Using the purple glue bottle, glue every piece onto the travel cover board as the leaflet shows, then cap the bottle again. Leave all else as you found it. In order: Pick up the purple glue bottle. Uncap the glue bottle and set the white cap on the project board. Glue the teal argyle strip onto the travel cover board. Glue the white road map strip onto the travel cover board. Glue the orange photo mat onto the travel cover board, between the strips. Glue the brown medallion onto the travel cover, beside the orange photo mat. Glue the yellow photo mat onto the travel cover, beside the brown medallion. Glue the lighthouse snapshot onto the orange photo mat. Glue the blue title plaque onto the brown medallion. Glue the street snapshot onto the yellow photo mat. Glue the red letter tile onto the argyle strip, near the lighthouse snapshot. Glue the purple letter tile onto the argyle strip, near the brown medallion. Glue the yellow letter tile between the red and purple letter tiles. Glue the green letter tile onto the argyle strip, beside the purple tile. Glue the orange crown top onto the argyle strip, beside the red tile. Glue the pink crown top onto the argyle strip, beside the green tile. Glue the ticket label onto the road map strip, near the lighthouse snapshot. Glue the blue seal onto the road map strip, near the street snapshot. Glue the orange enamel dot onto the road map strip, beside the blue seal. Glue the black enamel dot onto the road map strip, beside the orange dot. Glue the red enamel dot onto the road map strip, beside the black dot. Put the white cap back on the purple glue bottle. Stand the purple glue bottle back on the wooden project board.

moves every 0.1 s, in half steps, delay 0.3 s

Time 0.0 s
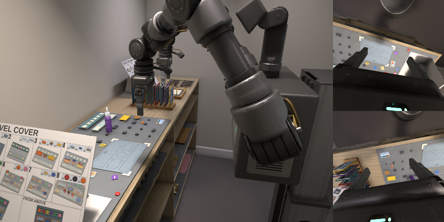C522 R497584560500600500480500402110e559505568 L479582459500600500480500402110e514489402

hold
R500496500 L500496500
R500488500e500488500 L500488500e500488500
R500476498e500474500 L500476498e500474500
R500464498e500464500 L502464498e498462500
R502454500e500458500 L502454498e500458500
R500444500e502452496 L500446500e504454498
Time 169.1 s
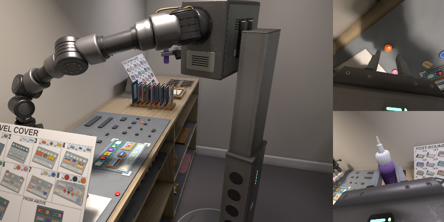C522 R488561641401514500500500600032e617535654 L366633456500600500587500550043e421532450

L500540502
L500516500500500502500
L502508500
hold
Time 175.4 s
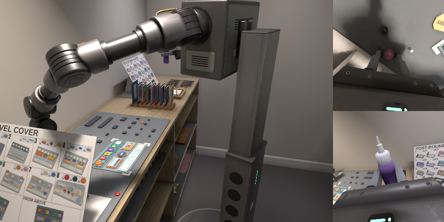C522 R488561641401514500500500600032e617535654 L391647440500600499597500526043e431534420

L500500500500500500485
hold
hold
hold
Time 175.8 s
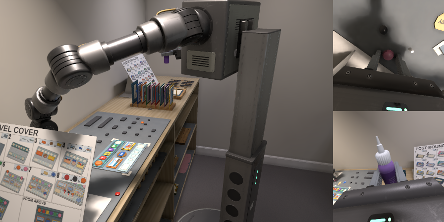C522 R488561641401514500500500600032e617535654 L391647440500600500597500526043e431534420

L500500500500500500497
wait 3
L505458506
L515422517500502500500
L534432547500514502500
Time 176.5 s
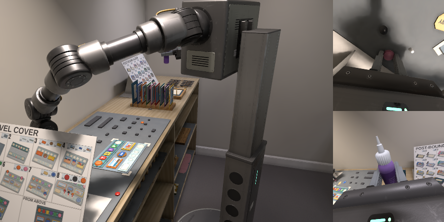C522 R488561641401514500500500600032e617535654 L391647440500600500597500526029e431534420

L556466577500528500500e496478500
L564488594500534500500e486494523
L566498600500532498500e483500533
L566502598500530498500
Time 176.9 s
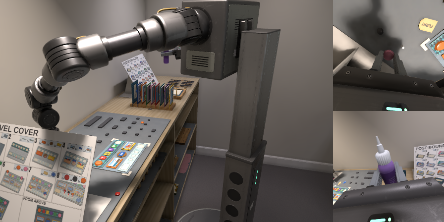C522 R488561641401514500500500600032e617535654 L397636447499600500598501519029e431527415

L566500598500532500500
L568498596500532500500
L570500596500532498500
L568500596500532498500
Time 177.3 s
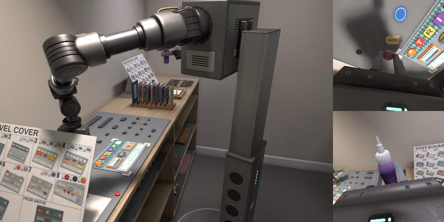C522 R488561641401514500500500600032e617535654 L410635468499600500600501495029e427528424

L566500596500532500500
L566500596500532500500e482514591
L564504594500530500500
L554520577500524500500
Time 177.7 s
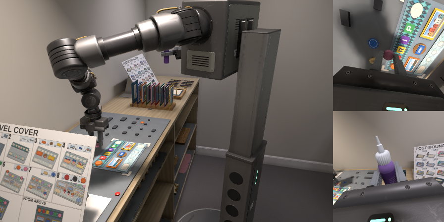C522 R488561641401514500500500600032e617535654 L425635488499600500596500472029e423533440

L541536558500518498500
L521528530500510498500
L505510508
hold
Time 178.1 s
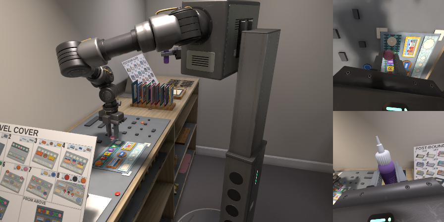C522 R488561641401514500500500600032e617535654 L437638506499600500588500453029e422538458

hold
hold
hold
L502514502
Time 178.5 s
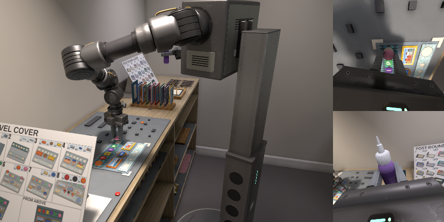C522 R488561641401514500500500600032e617535654 L439641509500600500587500450029e423539459

L502526502500502500500
L502526500
L500516500
L500510500
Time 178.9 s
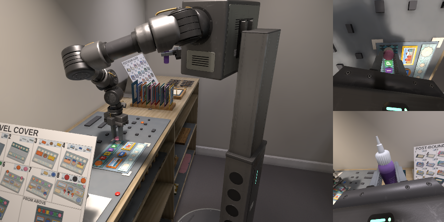C522 R488561641401514500500500600032e617535654 L439642509500600500587500450029e423541460

L500504500502500502508
hold
L500500500500500500500
hold
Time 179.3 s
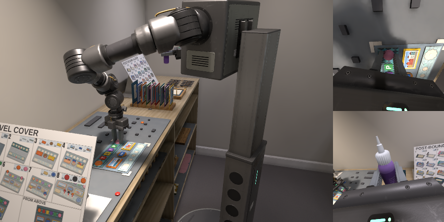C522 R488561641401514500500500600032e617535654 L439646509500600500586500450029e424543460

hold
hold
L495458494500498500500
L487422485500492500500
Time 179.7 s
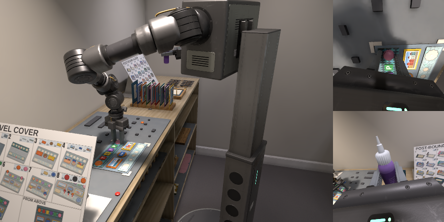C522 R488561641401514500500500600032e617535654 L439646509500600500586500450037e424543460

L482436476500466500500
L479470468500436500500
L471490461500422500500
L466496457500422500500e504492456
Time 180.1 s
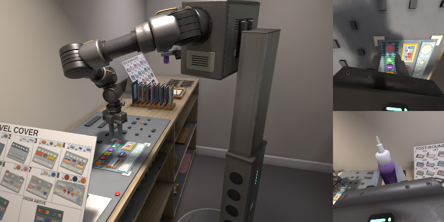C522 R488561641401514500500500600032e617535654 L437635507499600500591501459037e422536455

L466500455500422500500e504490454
L464500455500422500500
L466500457500422500500
L466498455500422500503
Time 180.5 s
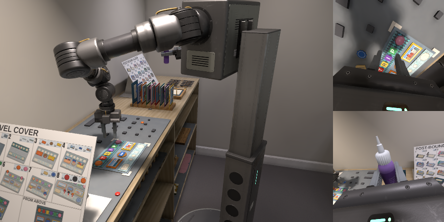C522 R488561641401514500500500600032e617535654 L430634498499600500599501517037e422534445

L466500453500422500500
L466500455500424500500
L466500457500422500500
L464500455500422500500
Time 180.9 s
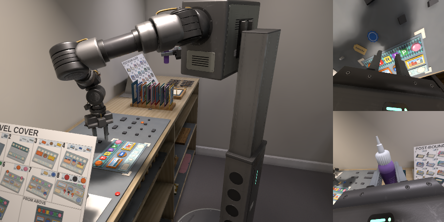C522 R488561641401514500500500600032e617535654 L423634488500600500573500568040e425534436

L464500455500422500500
L466500455500422500500
L466500455500420500500
L467500459500428500500e508494479
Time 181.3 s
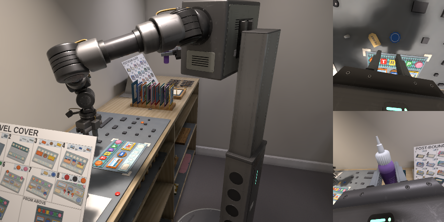C522 R488561641401514500500500600032e617535654 L415634479500600500524500597040e427533428

L478500472498454500500e503492488
hold
L500500500500498502500
hold
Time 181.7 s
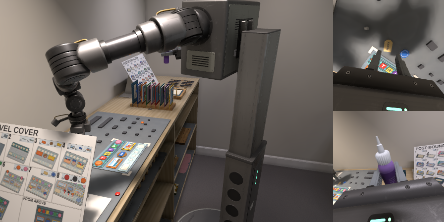C522 R488561641401514500500500600032e617535654 L409634470501600500475500597040e429532423

hold
L500540500
L498578500
L500572498
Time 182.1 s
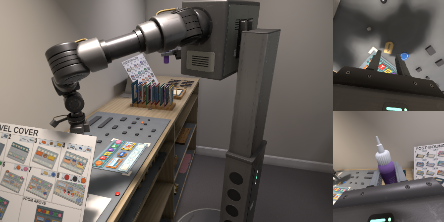C522 R488561641401514500500500600032e617535654 L408634471500600500474500597040e429532423

L498538500
L500516500500500500500
L502506500
L502502500
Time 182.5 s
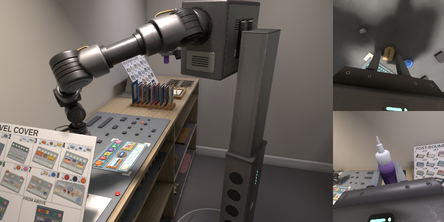C522 R488561641401514500500500600032e617535654 L408646470500600500474500597040e429539427

hold
L500502500500500500485
hold
hold
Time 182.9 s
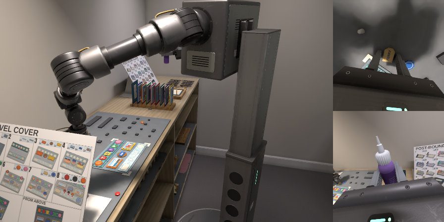C522 R488561641401514500500500600032e617535654 L408647470500600500474500597040e429540427

hold
hold
hold
L500500498500500500496
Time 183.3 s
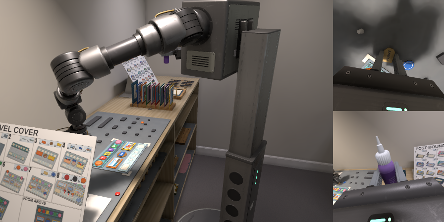C522 R488561641401514500500500600032e617535654 L408647471500600500474500597027e429540427

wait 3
L508458499
L518422496500506500500
L529432492500532500500
L541466490500560498500
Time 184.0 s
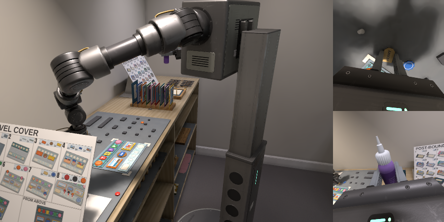C522 R488561641401514500500500600032e617535654 L409647470500600500474500597027e429538426

L549488488500574498500
L555496487500576500500e508486479
L560500485500574500500
L560500485500574500500
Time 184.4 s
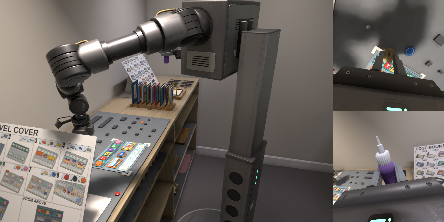C522 R489561641401514500500500600032e617535654 L416635469500600500504500600027e431533419

L562500485500576500500
L562500485500578498500
L561500487500576498500
L562500485500574500500
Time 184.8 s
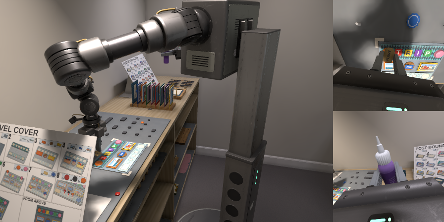C522 R488561641401514500500500600032e617535654 L428635466500600499557501582027e433531415

L562500485500576500500
L560500485500576498500
L557502487500576498500e503498492
L551506488500572500500e503502492
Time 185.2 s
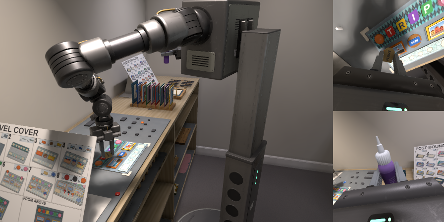C522 R488561641401514500500500600032e617535654 L441635463499600499592501539027e435532411

L543520490500556500500
L535534491500536498500
L518528496500518500500
L506510499
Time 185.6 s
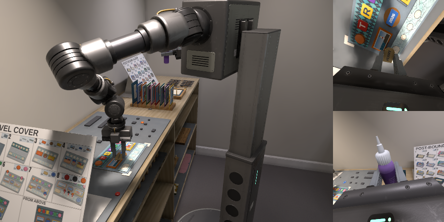C522 R488561641401514500500500600032e617535654 L453636460499600500599501485027e436533410

hold
hold
L500514502502500498500
L498528502
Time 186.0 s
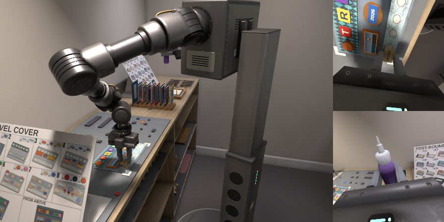C522 R488561641401514500500500600032e617535654 L456640459500600499597500474027e437536411

L498526500
L498516500
L500508500
L500504500500500500510
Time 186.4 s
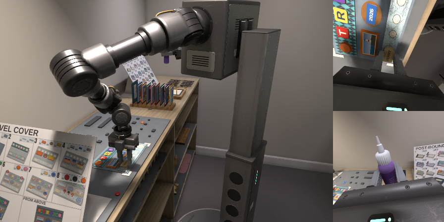C522 R488561641401514500500500600032e617535654 L456644459500600500597500474027e437538411

L500502500500500500507
hold
hold
hold
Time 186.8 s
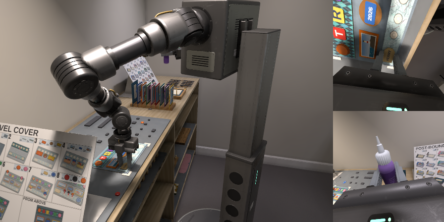C522 R488561641401514500500500600032e617535654 L456646459500600500597500474031e437538411

hold
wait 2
L492458505
L477420514
L443434533
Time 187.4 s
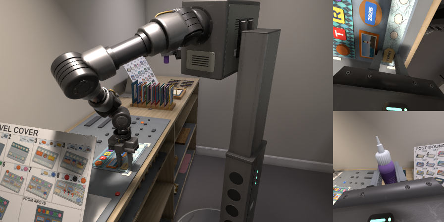C522 R488561641401514500500500600032e617535654 L456646459500600500597500474034e437538411

L415470551500498500507
L396490563e463488559
L392498565498498500513e462494567
L392500565e468502565
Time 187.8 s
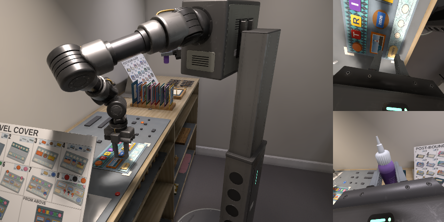C522 R489561641401514500500500600032e617535654 L448634464500600501597500474034e434532414

L396500563e472504568
L396498563e471498574
L402498560
L439498537
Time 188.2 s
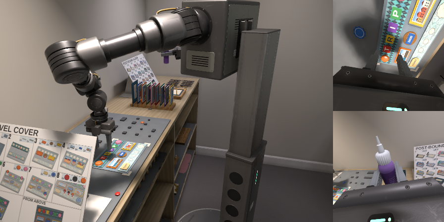C522 R488561641401514500500500600032e617535654 L425634478501600500597499475048e427532428

L479498512
L498500500
hold
L502506498
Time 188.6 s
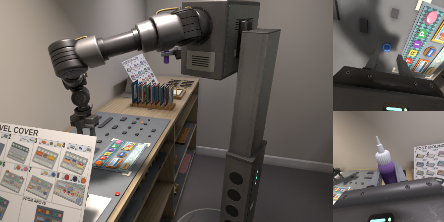C522 R488561641401514500500500600032e617535654 L409634488501600500597499475048e423532438

L502542498
L500576498502500502500
L500568498
L500538498
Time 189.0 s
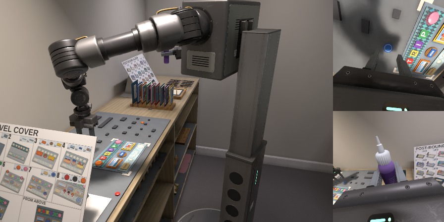C522 R489561641401514500500500600032e617535654 L409635488500600500597500475048e424534439

L502516498
L500506498
L500502500
hold
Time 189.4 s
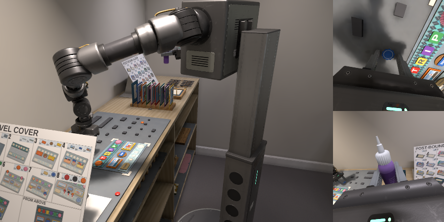C522 R488561641401514500500500600032e617535654 L409647487500600501597500475048e425540441

L500502500500500500485
hold
hold
hold
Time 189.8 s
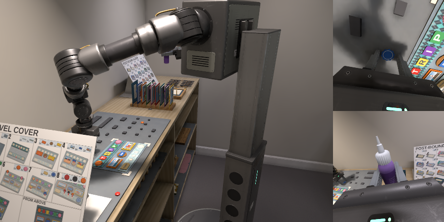C522 R488561641401514500500500600032e617535654 L409647487499600501597501475048e425540441

L498502500500500500496
hold
hold
L508458503
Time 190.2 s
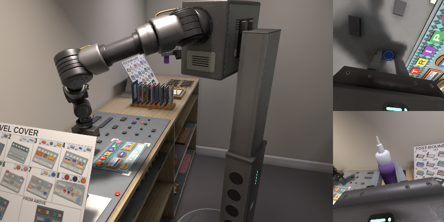C522 R489561641401514500500500600032e617535654 L410647487500600501597500475035e425540441

L522422506500502500500
L557434511500516500500
L595468518500532500500
L616488524500540500500
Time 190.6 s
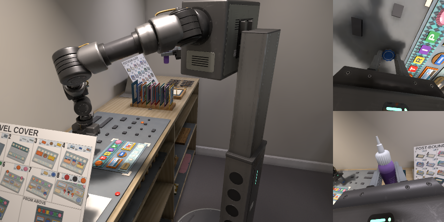C522 R488561641401514500500500600032e617535654 L411639488499600501597501475035e424535438

L616496526498538498500
L618500526498538498500
L616502524500536500500e497524552
L616502524500536500500
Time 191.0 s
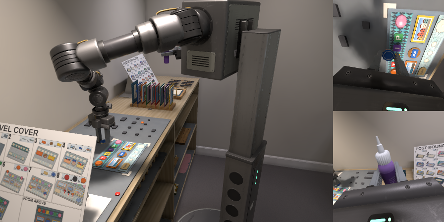C522 R489561641401514500500500600032e617535654 L434635493499600501587501451035e424536440

L610502524500534498500
L595520520500530498500
L571536514500522500500
L536528507500512500500
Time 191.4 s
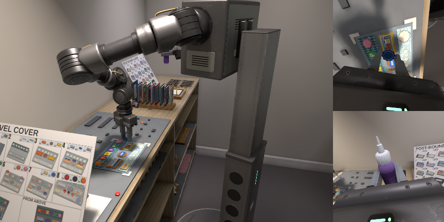C522 R488561641401514500500500600032e617535654 L458635498499600501571501430035e424542452

L512512501
hold
hold
hold
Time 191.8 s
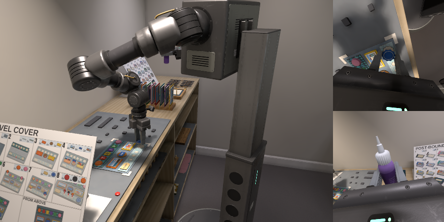C522 R488561641401514500500500600032e617535654 L468640500500600501563501422035e426549459

hold
L498514502498496500500
L498526504
L500526502498496500500
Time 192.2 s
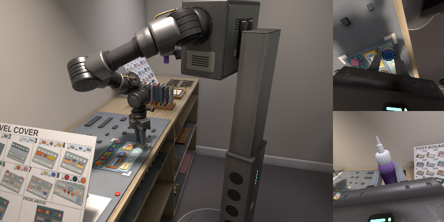C522 R488561641401514500500500600032e617535654 L468640500500600501563501423035e426549459

L500518500
L500510500500500500500
L500504500500500500510
L500500500500500500507
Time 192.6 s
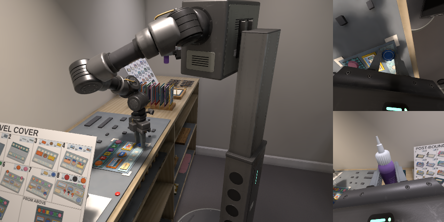C522 R488561641401514500500500600032e617535654 L467645500500600499565499424035e428552460

hold
hold
hold
hold
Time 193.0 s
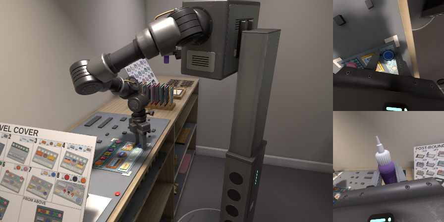C522 R488561641401514500500500600032e617535654 L467646500500600499565499424042e428552460

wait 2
L499458510500498500500
L498422528500492500500e474440550
L494434566500472500500e478436588
L493468602500448500496e495458606
L491490622498440500500e510468619
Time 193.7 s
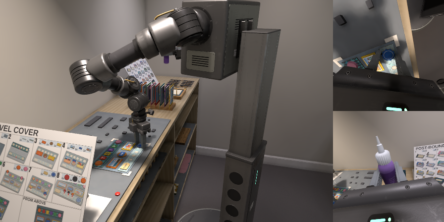C522 R488561641401514500500500600032e617535654 L467640502500600500566500425042e425547464

L491496626500440500492e519478610
L489498624500440500500e526492595
L492498620500442500496e533502585
L491498622502442500500e539504586
